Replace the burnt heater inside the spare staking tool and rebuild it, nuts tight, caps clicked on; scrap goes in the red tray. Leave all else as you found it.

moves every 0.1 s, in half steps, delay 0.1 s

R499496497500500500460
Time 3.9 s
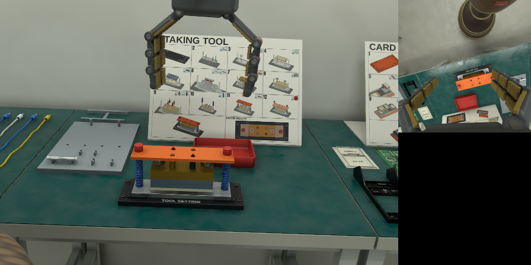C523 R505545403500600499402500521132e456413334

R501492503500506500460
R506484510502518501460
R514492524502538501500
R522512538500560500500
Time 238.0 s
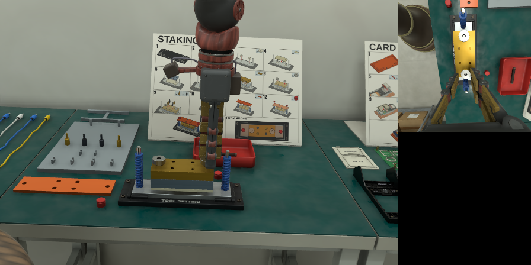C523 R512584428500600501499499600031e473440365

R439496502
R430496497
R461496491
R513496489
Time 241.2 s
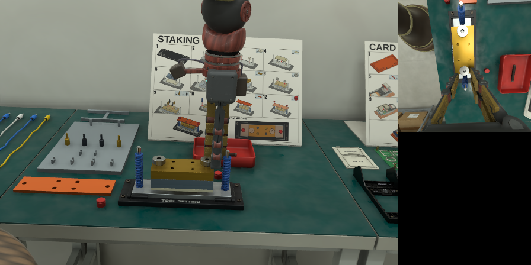C523 R511585429500600500499500600031e472440366

R484498488
R539498493
R571498497
R557498501
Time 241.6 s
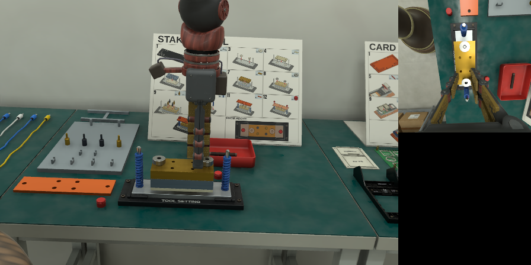C523 R506585428501600501499499600032e470439365

R518498506
R463496504
R427496499
R440496493
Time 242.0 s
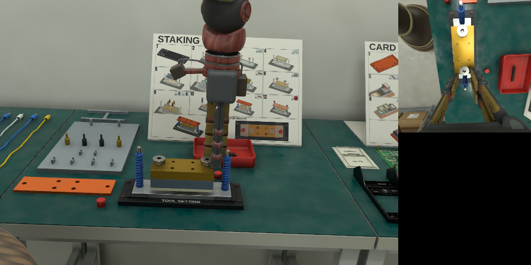C523 R511585429500600500499500600031e472441366

R484496488
R541496494
R574498497
R560498500
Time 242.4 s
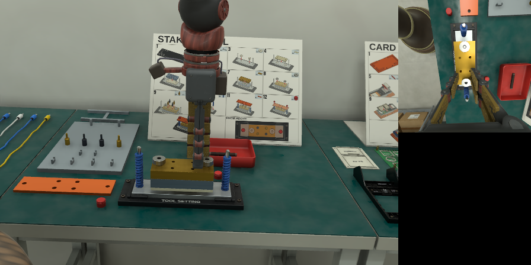C523 R506585428501600501499499600032e470439365

R516498505
R460496505
R427496499
R442496492
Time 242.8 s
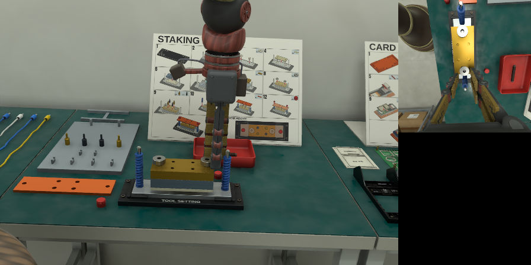C523 R511585429500600500499500600031e472441366

R484496488
R541496494
R574498497
R560498500
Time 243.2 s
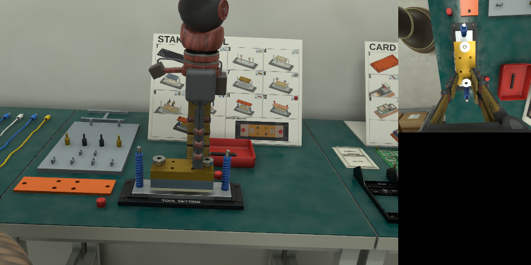C523 R506585428501600501499499600032e470439365

R518498506
R461496503
R427496499
R441496494
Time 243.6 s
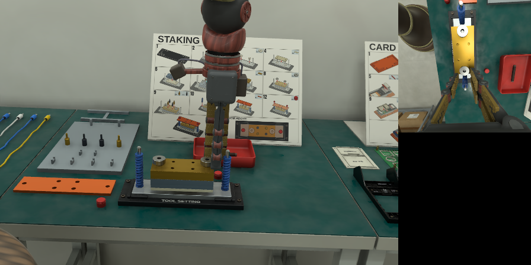C523 R511585429500600500499500600031e472441366

R484498488
R541498494
R573498498
R558498499
